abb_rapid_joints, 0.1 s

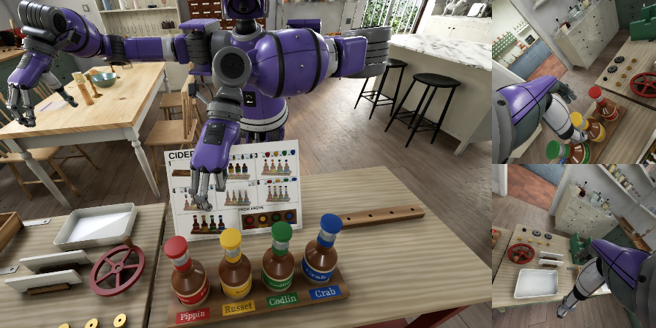R joints 106 73 -62 97 -104 81 -155, 516 -395 410, 0 0 -100, 100 -6 0, 96, tips 15 -12 123, 21 106 124, 4 106 125, -13 107 122. L joints 121 33 -98 93 66 -71 67, 595 92 333, 1 0 -100, -100 -2 -1, 70, tips 15 -4 124, 24 -89 125, 6 -89 126, -10 -40 66. Torso joints 486. Base. Camera 871 262 643, -74 -26 -62, -30 95 -4
T_ROB_R: MoveAbsJ [105.7,72.9,-62.4,96.6,-104.1,81.3,-155.3], vmax, fine, tool0;
T_ROB_R: g_MoveTo 96.0;
T_ROB_R: Set_thumb [15.0,-12.0,123.1];
T_ROB_R: Set_index [21.1,105.7,124.2];
T_ROB_R: Set_middle [4.0,106.3,125.3];
T_ROB_R: Set_ring [-12.5,106.7,121.6];
T_ROB_L: MoveAbsJ [121.0,33.0,-98.1,93.1,66.1,-70.5,66.7], vmax, fine, tool0;
T_ROB_L: g_MoveTo 69.7;
T_ROB_L: Set_thumb [14.9,-4.3,124.3];
T_ROB_L: Set_index [23.7,-88.8,125.4];
T_ROB_L: Set_middle [6.1,-89.1,125.5];
T_ROB_L: Set_ring [-9.8,-40.3,65.8];
Set_torso [485.7];
Set_base [0.0,0.0,0.0];

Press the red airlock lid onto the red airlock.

T_ROB_R: MoveAbsJ [105.7,72.9,-62.4,96.6,-104.2,81.3,-155.3], vmax, fine, tool0;
T_ROB_R: Set_thumb [14.9,-12.0,123.1];
T_ROB_L: MoveAbsJ [120.6,33.5,-98.3,94.0,65.9,-70.6,66.9], vmax, fine, tool0;
T_ROB_L: g_MoveTo 69.9;
T_ROB_L: Set_thumb [15.0,-4.1,124.3];
T_ROB_L: Set_index [23.9,-89.6,125.4];
T_ROB_L: Set_middle [6.2,-89.8,125.5];
T_ROB_L: Set_ring [-9.8,-40.4,65.4];
